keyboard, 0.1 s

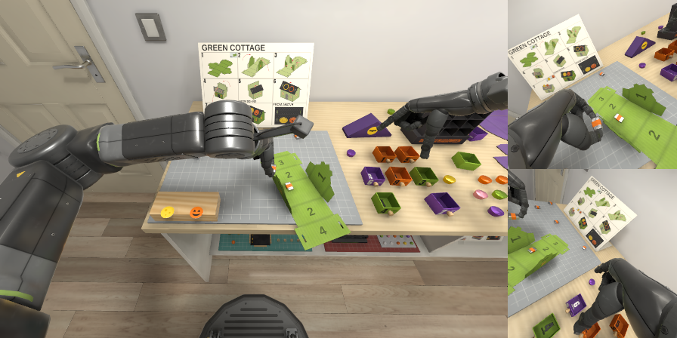R 363 312 365, -13 99 -7, -50 0 87, 72, tips 15 -12 123, 15 106 124, 6 44 75, -10 40 66, -21 39 60. L 42 358 318, 27 96 -3, -10 0 -100, 13, tips 15 -26 124, 15 -63 125, 7 -45 63, -10 -43 56, -22 -42 51. Base. Head 0 45. Camera 493, 0 76 65, 100 0 0

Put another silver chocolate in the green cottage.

R> x1 L> d18 f7 s1 q4 x13 index 0 1 1 middle 0 1 1 ring 0 1 1
